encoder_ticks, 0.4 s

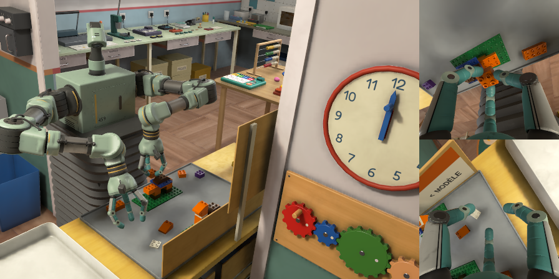R joints 103 51 -108 113 -138 82 18, 568 -277 933, 48 -6 -88, -80 -45 -40, 59, tips 0 -37 147, 33 19 147, -33 19 147. L joints 100 8 -96 108 -114 100 -20, 397 -38 937, 1 1 -100, 4 -100 -1, 25, tips 0 17 143, 21 -8 145, -21 -8 145. Torso joints 322. Base. Camera 1359 -931 1723, -55 71 -44, 76 64 8
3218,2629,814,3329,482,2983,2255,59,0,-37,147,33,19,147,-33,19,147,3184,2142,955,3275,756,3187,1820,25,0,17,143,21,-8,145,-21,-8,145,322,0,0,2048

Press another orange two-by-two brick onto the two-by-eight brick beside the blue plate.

3218,2629,814,3330,482,2983,2255,59,0,-37,146,32,18,147,-33,19,147,3158,2104,929,3237,737,3167,1807,11,0,8,139,-1,-1,134,3,-1,133,322,0,0,2048
